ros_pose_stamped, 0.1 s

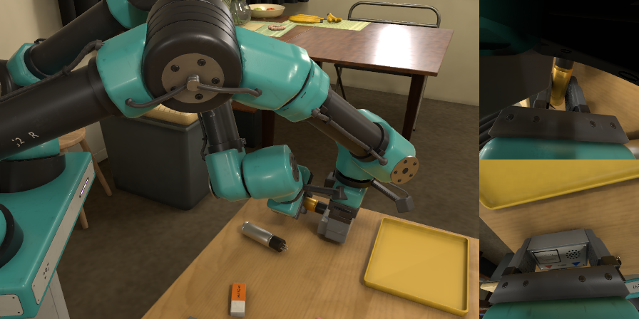R 714 -114 24, -8 5 -100, -52 -85 0, 80. L 643 -50 35, 42 56 -71, -42 -58 -70, 25. Camera 456 -765 529, 7 88 -48, 100 -8 0
right_pose: {position: {x: 0.7141, y: -0.1142, z: 0.0241}, orientation: {x: -0.962, y: 0.271, z: 0.045, w: 0.011}}
right_gripper: {position: 0.0797}
left_pose: {position: {x: 0.6426, y: -0.0496, z: 0.0348}, orientation: {x: -0.880, y: 0.288, z: -0.120, w: 0.360}}
left_gripper: {position: 0.0246}

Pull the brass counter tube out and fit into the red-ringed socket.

right_gripper: {position: 0.0680}
left_pose: {position: {x: 0.6427, y: -0.0496, z: 0.0348}, orientation: {x: -0.880, y: 0.287, z: -0.120, w: 0.360}}
left_gripper: {position: 0.0376}
